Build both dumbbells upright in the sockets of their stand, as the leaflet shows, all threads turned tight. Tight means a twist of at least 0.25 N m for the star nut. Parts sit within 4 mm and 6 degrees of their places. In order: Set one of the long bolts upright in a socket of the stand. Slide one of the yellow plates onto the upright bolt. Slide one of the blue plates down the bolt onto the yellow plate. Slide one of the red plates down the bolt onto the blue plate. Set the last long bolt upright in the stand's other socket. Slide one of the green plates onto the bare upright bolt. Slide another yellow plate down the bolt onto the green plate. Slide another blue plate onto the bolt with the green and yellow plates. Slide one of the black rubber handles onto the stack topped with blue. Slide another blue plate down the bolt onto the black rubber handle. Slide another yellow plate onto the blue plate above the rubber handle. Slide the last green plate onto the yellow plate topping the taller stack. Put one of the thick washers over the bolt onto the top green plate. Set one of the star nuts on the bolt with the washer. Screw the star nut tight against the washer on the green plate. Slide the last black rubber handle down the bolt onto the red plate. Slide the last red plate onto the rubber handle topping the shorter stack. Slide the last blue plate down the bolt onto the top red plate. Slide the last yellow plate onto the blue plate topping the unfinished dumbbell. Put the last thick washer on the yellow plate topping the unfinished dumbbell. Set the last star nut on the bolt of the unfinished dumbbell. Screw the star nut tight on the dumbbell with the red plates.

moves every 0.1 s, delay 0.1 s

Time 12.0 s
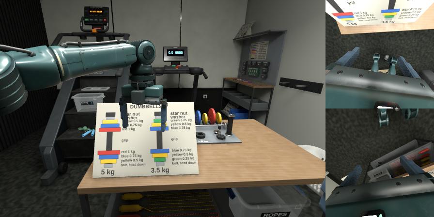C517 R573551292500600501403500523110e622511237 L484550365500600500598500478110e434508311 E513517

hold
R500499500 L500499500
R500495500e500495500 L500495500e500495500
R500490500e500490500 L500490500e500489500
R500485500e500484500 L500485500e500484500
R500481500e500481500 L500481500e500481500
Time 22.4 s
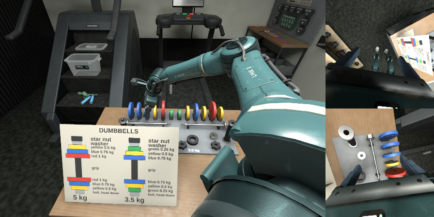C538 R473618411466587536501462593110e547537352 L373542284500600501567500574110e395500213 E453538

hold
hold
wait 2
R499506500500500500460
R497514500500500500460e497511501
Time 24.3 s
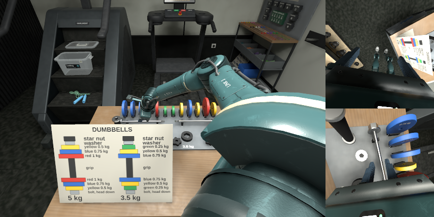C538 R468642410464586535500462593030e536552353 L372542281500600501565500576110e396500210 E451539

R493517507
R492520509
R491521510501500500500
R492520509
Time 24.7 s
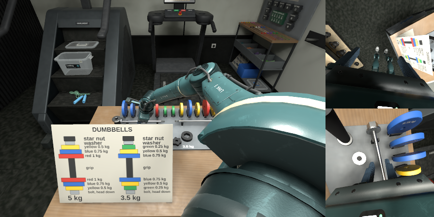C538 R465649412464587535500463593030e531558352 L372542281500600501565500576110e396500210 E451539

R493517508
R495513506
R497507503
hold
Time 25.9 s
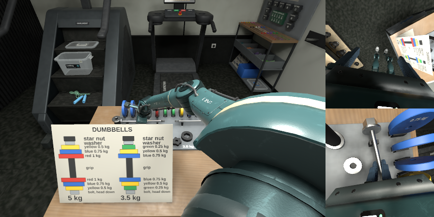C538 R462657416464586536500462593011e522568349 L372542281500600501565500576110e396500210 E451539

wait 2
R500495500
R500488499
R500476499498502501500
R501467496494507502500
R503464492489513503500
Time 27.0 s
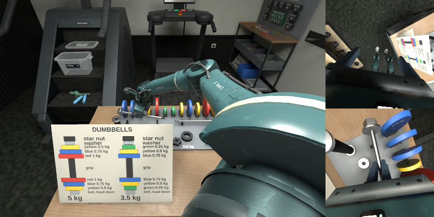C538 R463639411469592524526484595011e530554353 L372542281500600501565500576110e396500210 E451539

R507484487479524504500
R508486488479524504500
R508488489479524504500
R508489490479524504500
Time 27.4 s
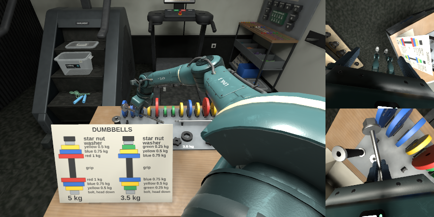C538 R466633406468595506557514581011e532551353 L372542281500600500565500576110e396500210 E451539

R509491490479523504500
R509493490479523504500
R510494491479523503500
R509495492479523503500
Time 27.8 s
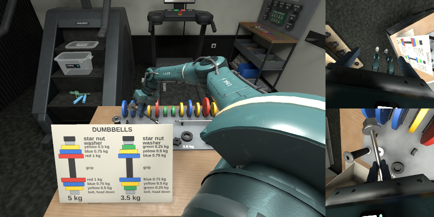C538 R470629402462592488578538549011e534552353 L372542281500600501565500576110e396500210 E451539

R509496492479523503500
R510497492479523504500
R510497493479523504500
R510497494478523504500
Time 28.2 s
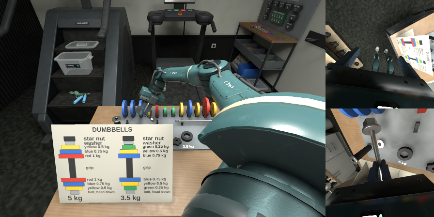C538 R474628398452584474586551507011e537555353 L372542281500600501565500576110e396500210 E451539

R509498494478522504500e507504498
R510498494478522504500e511506498
R509498494478522504500e514507497
R509498494477522504500
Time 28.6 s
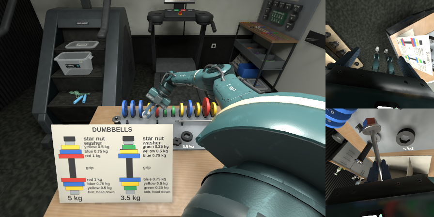C538 R478627396438571467578550463011e541557352 L372542281500600501565500576110e396500210 E451539

R508498494477522505500
R508498494478522505500
R507497495478521505500
R506496494477521506500
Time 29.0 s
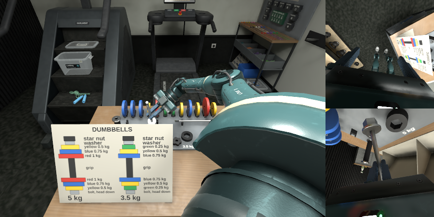C538 R481627394423555467557535426011e548560350 L372542281500600501565500576110e396500210 E451539

R505495494477521506500
R505495494479519506500
R503495496482516505500
R502497497487511504500
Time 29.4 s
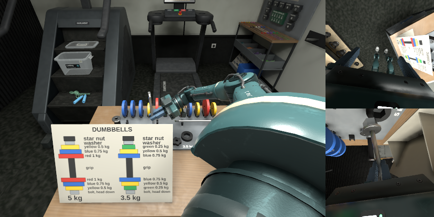C538 R483625391411539476530510405011e557561348 L372542281500600501565500576110e396500210 E451539

R501497498494505502500
hold
hold
hold
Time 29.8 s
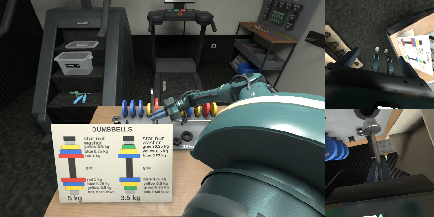C538 R484624391408533481520499402011e560561346 L372542281500600501565500576110e396500210 E451539

R500505500500499501500
R500510499500498501500
R500512499
R500510499
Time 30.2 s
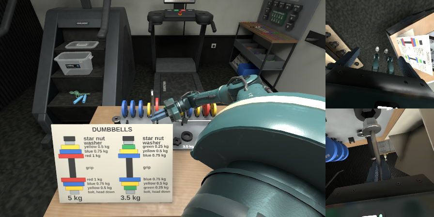C538 R484626391408533479522500402011e558563347 L372542281500600501565500576110e396500210 E451539

R500506499
hold
hold
hold
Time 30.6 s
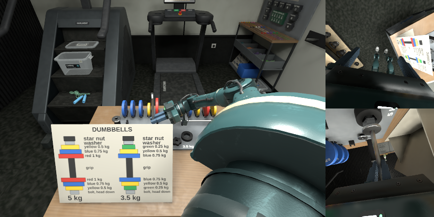C538 R484629390408533479522500402011e557565346 L372542281500600501565500576110e396500210 E451539

R501501500
R501503500
R500505500
R500505500
R500505500
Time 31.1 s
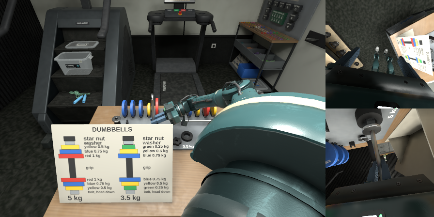C538 R484631390408533479522500402011e556566346 L372542281500600501565500576110e396500210 E451539

R500505500
R500505500
R500505500
R500504500
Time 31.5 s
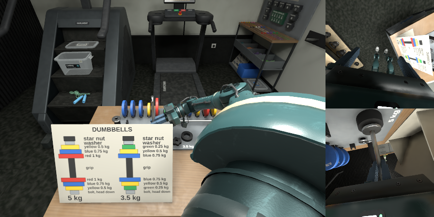C538 R484633390408533479522500402011e554568346 L372542281500600500565500576110e396500210 E451539

hold
hold
hold
R500500500500500500521
hold
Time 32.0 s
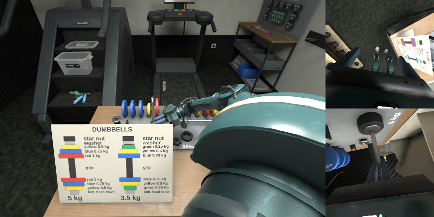C538 R484634390408533479522500402011e553569346 L372542281500600501565500576110e396500210 E451539

hold
hold
hold
hold
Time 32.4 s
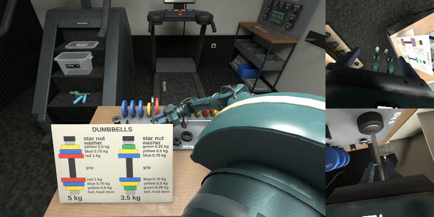C538 R484634391408533479522500402032e553569346 L372542281500600501565500576110e396500210 E451539

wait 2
R505498501
R513495503
R523492505502499499500
R530490507505499497500
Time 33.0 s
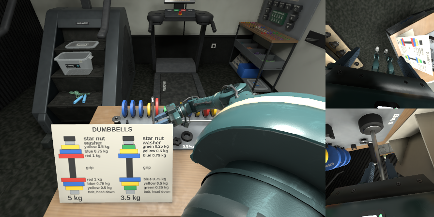C538 R487633391408533479522500402032e554569346 L372542281500600501565500576110e396500210 E451539

R533489508511497493500
R532492509519494488500
R528495511525491483500
R524498513526490481500
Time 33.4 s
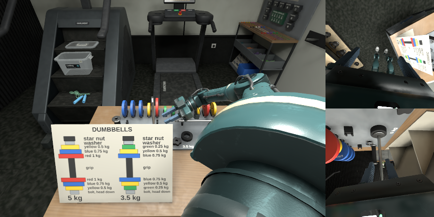C538 R500630395414548482529517406032e563561346 L372542281500600501565500576110e396500210 E451539

R520500515525489481500
R517502517524488480500
R516503518524488480500
R515504519524488480500
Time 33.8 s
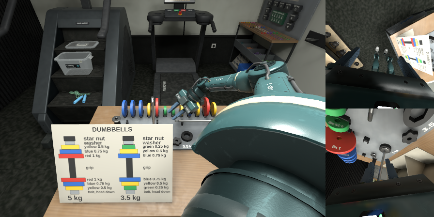C538 R508630401434575493551537422032e569552345 L372542281500600501565500576110e396500210 E451539

R514505519523487479500
R513505520523487479500
R513505521523486479500e498492502
R513505521522486479500
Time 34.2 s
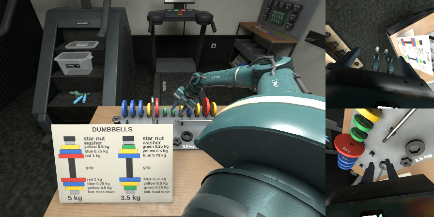C538 R514632409458590512574541448032e570548345 L372542281500600501565500576110e396500210 E451539

R512505522522486479500
R513507522522486478500
R513506523522486478500
R514506523521485478500
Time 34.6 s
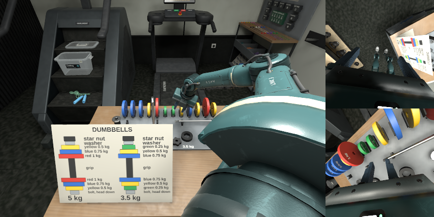C538 R519634419482592535593527476032e568547346 L372542281500600501565500576110e396500210 E451539

R515505521519486480500
R514505518517487483500
R510504512512491488500
R505501506506496494500
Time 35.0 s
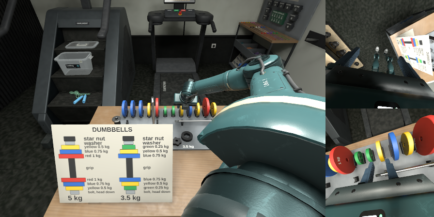C538 R525637427497582556600505499032e566549347 L372542281500600501565500576110e396500210 E451539

R501500502
hold
hold
R501506505
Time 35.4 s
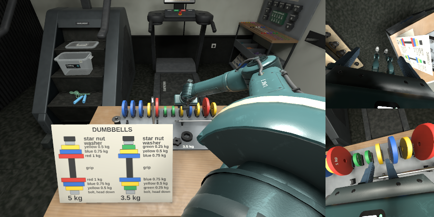C538 R526637428498581559600502500032e565549347 L372542281500600501565500576110e396500210 E451539

R500512511
R500518516
R500521517
R500519515
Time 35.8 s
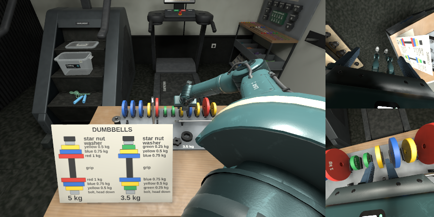C538 R526642432498581559600502500032e560552349 L372542281500600501565500576110e396500210 E451539

R499515511
R500508507
hold
hold
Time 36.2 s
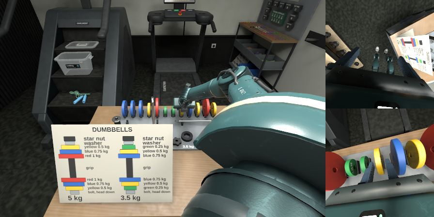C538 R526648436498581559600502500032e552558350 L372542281500600501565500576110e396500210 E451539

hold
R500500500500500500468
hold
hold
hold
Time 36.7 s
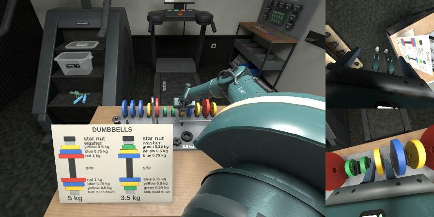C538 R525648436498581559600502500021e552558350 L372542281500600501565500576110e396500210 E451539

hold
hold
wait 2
R500495500
R500487500
